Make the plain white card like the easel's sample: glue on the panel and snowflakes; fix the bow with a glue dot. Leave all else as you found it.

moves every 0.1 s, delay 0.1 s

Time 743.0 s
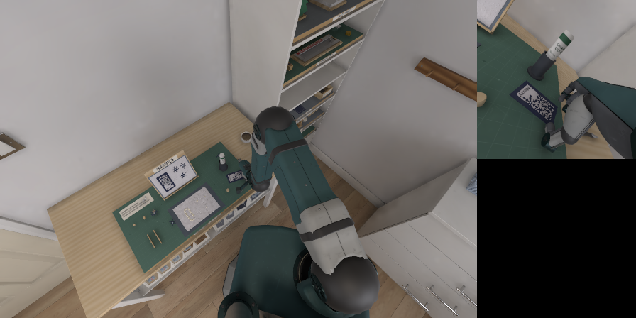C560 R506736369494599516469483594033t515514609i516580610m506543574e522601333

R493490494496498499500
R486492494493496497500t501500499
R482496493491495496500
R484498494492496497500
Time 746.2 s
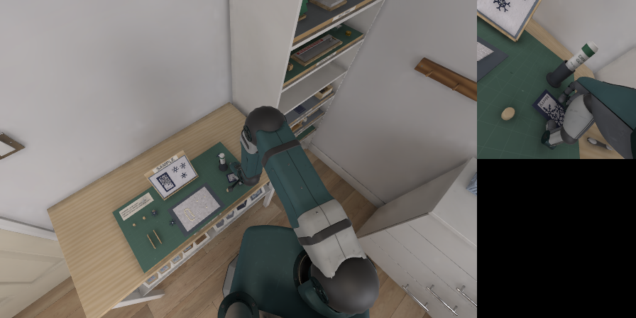C560 R497737364500600500461500592028t516517607i516577608m506544567e516597330

R501486500m500501498
R500491501
R500497501
hold
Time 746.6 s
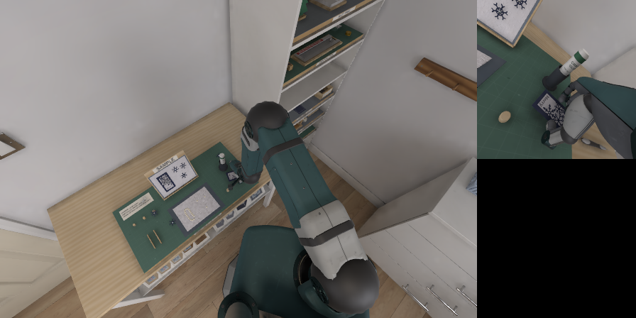C560 R497733364500600500461500592028t516517607i516577608m506545565e516593329

hold
R508500490
R513499480500500499500
R505499476498494496500
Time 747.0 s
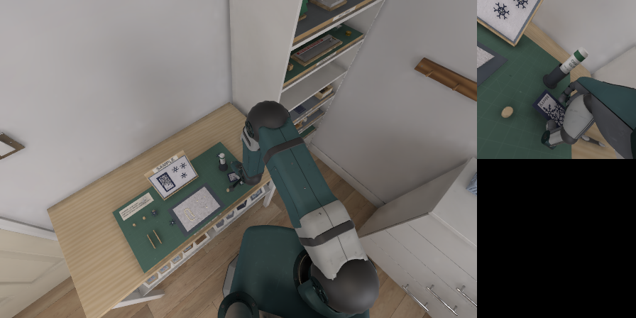C560 R498733363500600500461500592028t516517607i516577608m506545565e517592329

R493499477497488493500
R485498480497485492500
R482497483497484492500
R481498485497484492500
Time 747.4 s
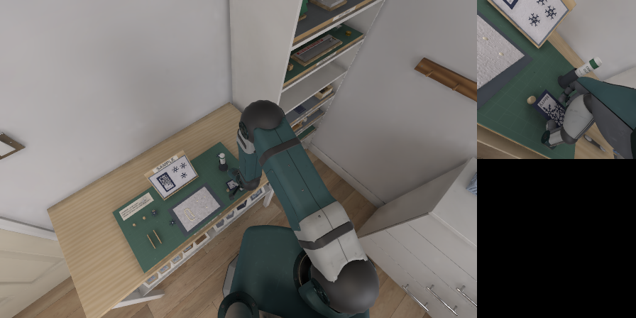C560 R497732353509600498448507585028t516517607i516577608m506545564e513589327

R480498487498484493500
R478498487498484493500
R478498486497484493500
R480498486497484493500
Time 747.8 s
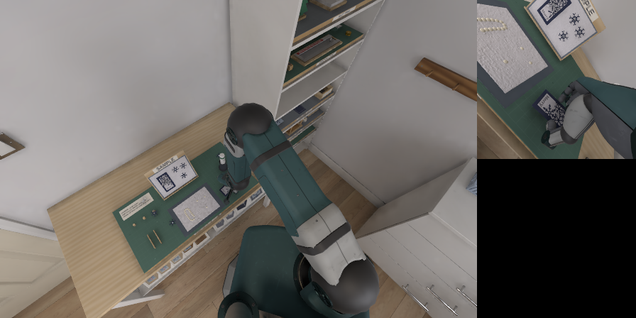C560 R488731346523597498428518567028t516517607i516577608m506545564e506587322

R480498486498484493500
R479498486498484493500
R479498486498484493500
R480498486498484494500
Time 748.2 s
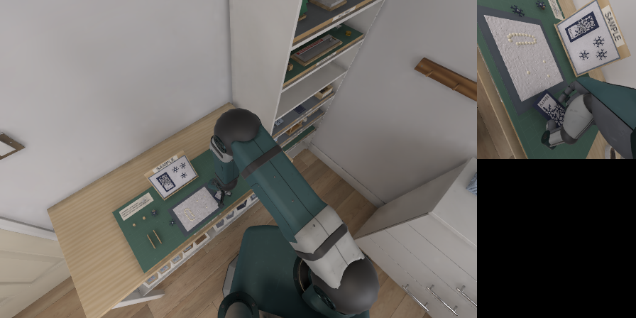C560 R480730341533594502416528547028t516517607i516577608m506545564e500585317

R480498486498484494500
R480498486498483494500
R480498486498483494500
R480498486498484494500
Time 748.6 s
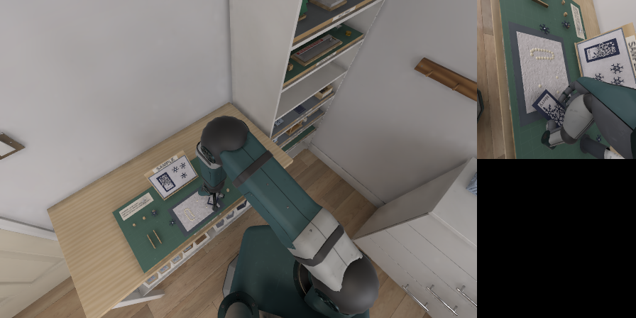C560 R473729336540591508411537527028t516517607i516577608m506545564e494585311

R481499485498484494500
R481499485498484494500
R480498485498484494500
R480498486498484494500
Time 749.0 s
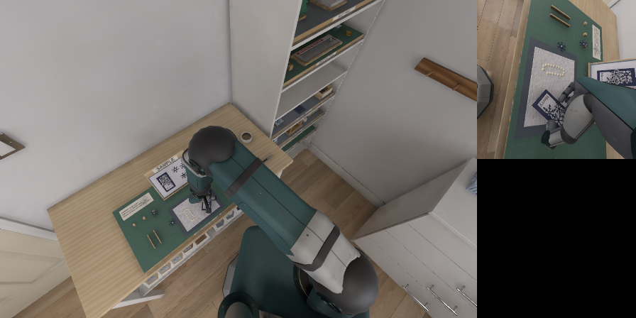C560 R464728330546587517411546500028t516517607i516577608m506545564e488585306

R481498486498483494500
R481498486498483494500
R481498485498484494500
R481498485498484495500
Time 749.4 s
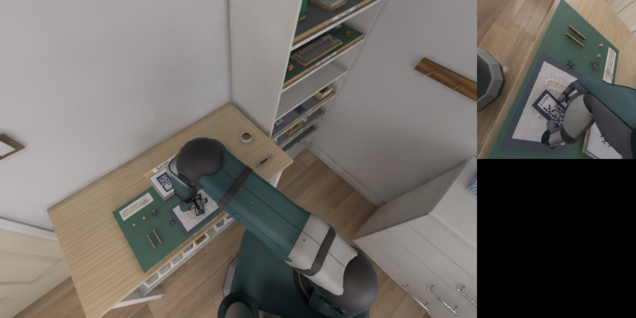C560 R456728325548584526418553479028t516517607i516577608m506545564e483587300

R481498486498483495500
R482498486497484494500
R483499486497485495500
R487499490498488496500
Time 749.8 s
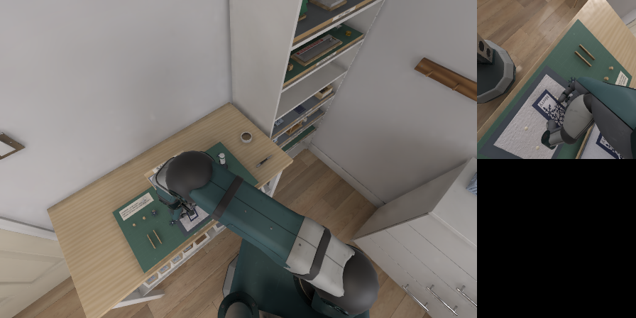C560 R448727319547581535430558458028t516517607i516577608m506545564e478590294

R491499494499492498500
R495499497499496499500
R497500498499498499500
hold
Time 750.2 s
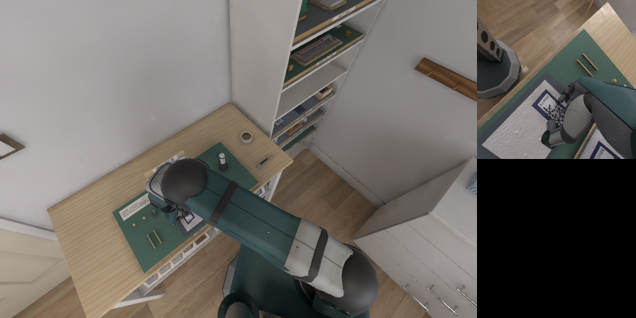C560 R443726316546580539439560448028t516517607i516577608m506545564e476592291

R500500499
hold
hold
R500507500
R500513501
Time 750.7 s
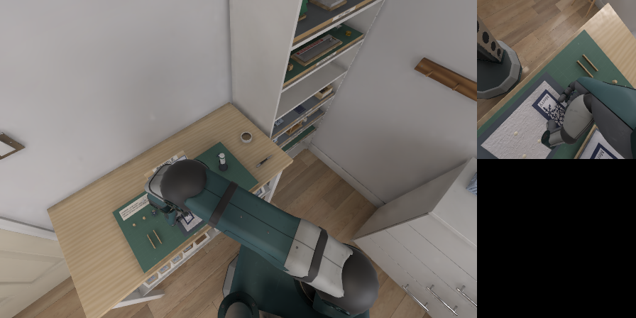C560 R443726315546580539440560448028t516517607i516577608m506545564e476592291

R500513501
R500509500t499503499i501496499
R500505500t500501500i500499500
Rt500499500i500501500
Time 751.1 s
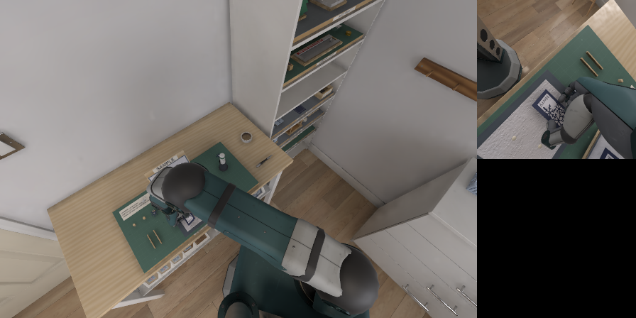C560 R443731316546580539440560448028t516517607i516577608m506545564e475597292

Rt500497502i499504503
Rt499496502
Ri499504503
R500501500500500500500i499504502
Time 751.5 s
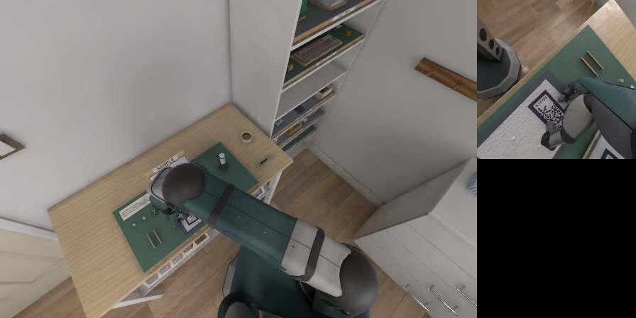C560 R443731316546580539440560448031t516515609i516578610m506545564e475597292

Ri499504502
Ri499505501
Ri499506501
Ri499506501
R500501500t501505497i500499497m500499510
R498494498500500500500i500498497
R497487497500501501500t501505498i501497497
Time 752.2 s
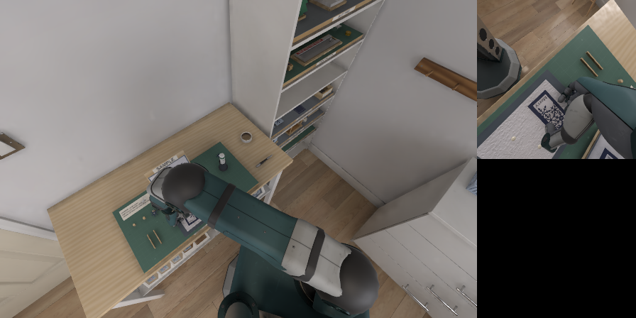C560 R442731316545580540440560448033t515513609i516578611m506544565e474597292

R496488496502506503500t501504499i501497499
R496496495502511506500t500502500i500499499
R495500495503514507500t500504499i500495498m500500499
R494502495503515508500t500501500i500498500m499500500
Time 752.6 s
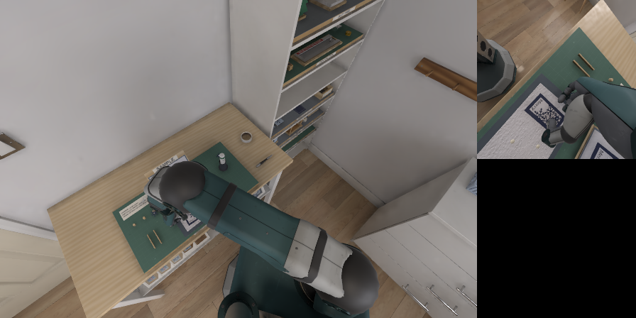C560 R441728314545581537433558454024t516520606i516575608m506544574e475592290

R495502495502516509500t501504499i501495499m500500499
R495501495502516510500t500499501i500500501m500500501
R494501495501515510500t500499500i500501500
R494502494501515510500
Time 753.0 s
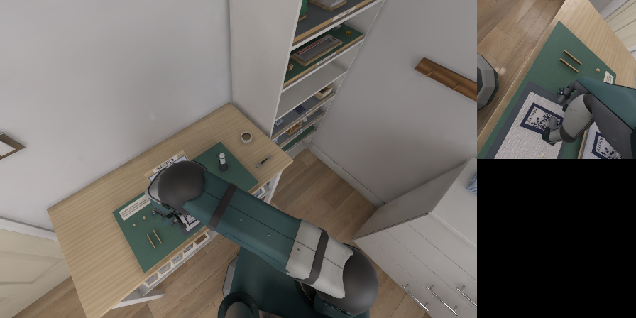C560 R438728312542586530417549474020t517522606i517571607m506544574e475590289

R495502494500516510500t500499500
R495501494499516510500
R496501494499515510500
R496502495499514511500
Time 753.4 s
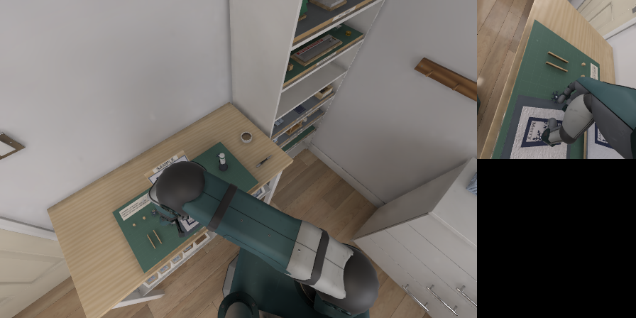C560 R435729309534592520407536496022t516521606i517573607m506544575e475589288

R495502495498514511500
R496502495497515511500
R496502495497514512500
R496502494497514512500
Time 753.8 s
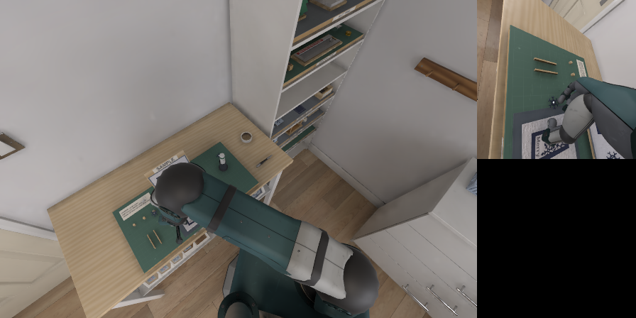C560 R433730306523597511403521516022t516521606i517573607m506544575e475589288

R496502494496513512500
R496502495496512511500
R497501496496510509500
R498501497497506506500
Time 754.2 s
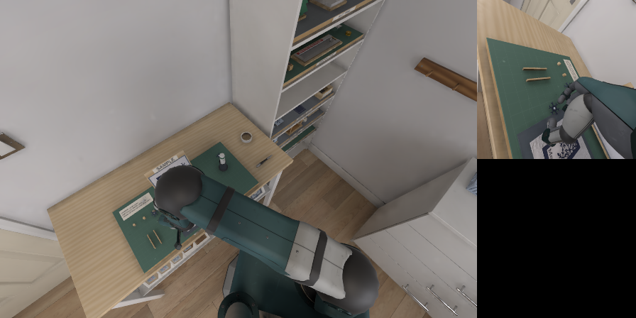C560 R430731304507600503406505535022t516521606i517573607m506544575e474591287

R499501498499503503500
R500501499499502502500
hold
hold
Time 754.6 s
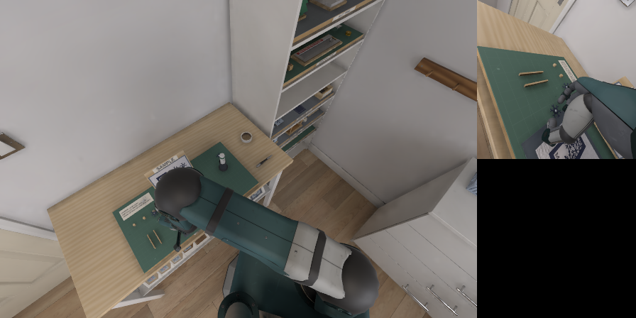C560 R429732303501600500409501541022t516521606i517573607m506544575e473593287

hold
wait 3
R496505506500500499500
R492510512499501498500
R492512512499502498500
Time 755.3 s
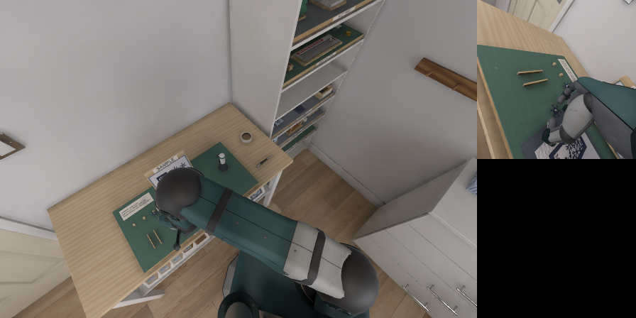C560 R428733304501600500409501542022t516521606i517573607m506544575e473594288

R494511509
R497508506
R499507503
R500504501
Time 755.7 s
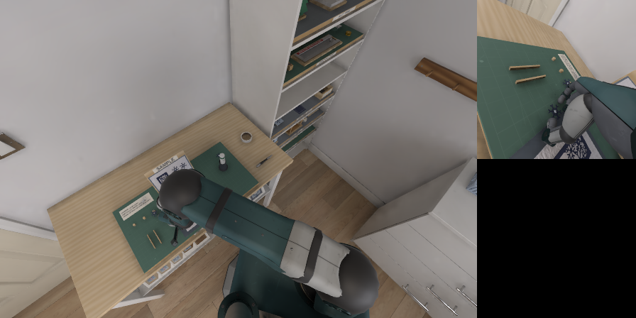C560 R426738308503600499410503543022t516521606i517573607m506544575e473599289

Ri500501501
Rt500505500i500496501
hold
Ri500496501
Rt501503500i501496500
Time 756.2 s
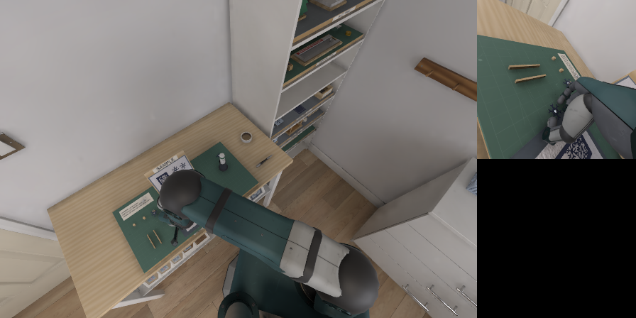C560 R426738308503600499410503543020t516522606i517571607m506544575e473600290

Ri501496500
Rt500497500i500496500
Rt500498500i499500500
Rt500501499i500498499m500500498
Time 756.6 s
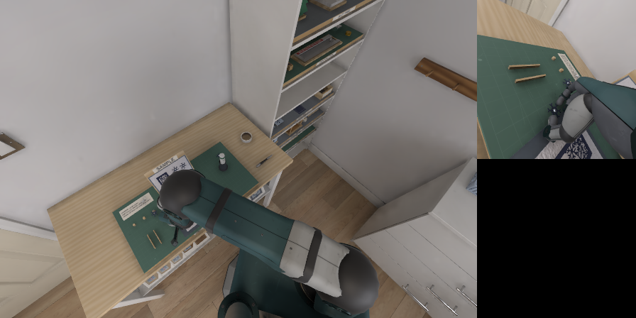C560 R426738308502600499410503543015t517525606i518567607m506544575e473600290

Rt500504499i500497499m500500497
Rm500500497
Rm500500497
Rm500500497
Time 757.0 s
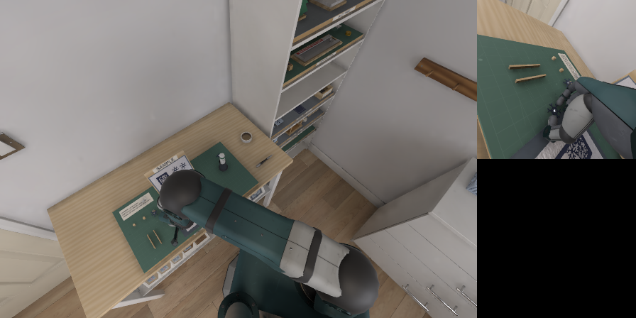C560 R426738308503600499410503543015t517525606i517567607m506544572e473600290

Rm500500497
Rm500500497
hold
R500500500m500500497
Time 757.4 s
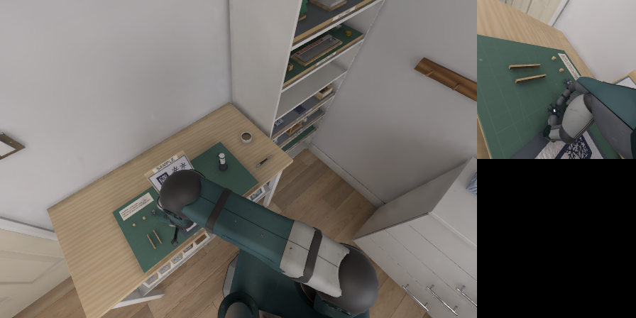C560 R426738308503600499410503543015t517526606i517567607m506544568e473600290

R500496500
R500490500
R500486500m500501498
R500488500t500500499i500497499m500501499
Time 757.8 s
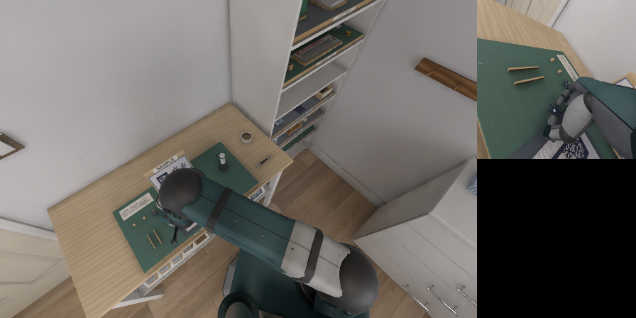C560 R426735308503600499410503543014t517526606i517567608m506544566e473598289

R500494500m500500501
Rm500500502
Rm500500503
Rt500501500m500500502
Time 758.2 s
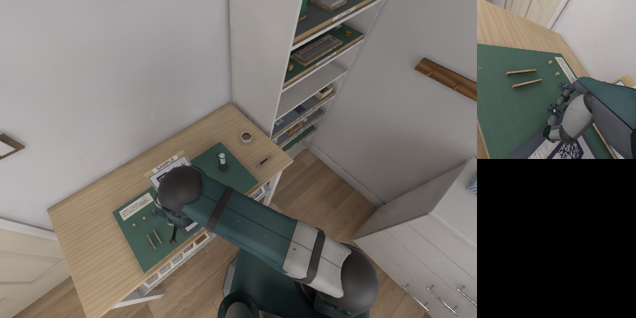C560 R426733308503600499410503543015t517525606i517567608m506544566e474595289

R506500505500502500500
R515499514500504500500
R524499523500507501500
R533499532500510501500
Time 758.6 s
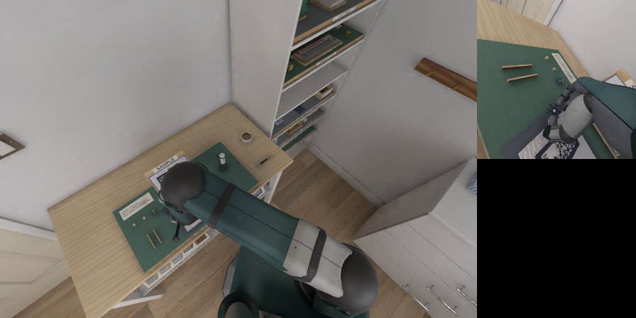C560 R430733312502600499412503547015t517525607i517567608m506544568e475594291

R538499537501511501500
R539499538501511501500
R534499534501510501500
R526499526501508500500
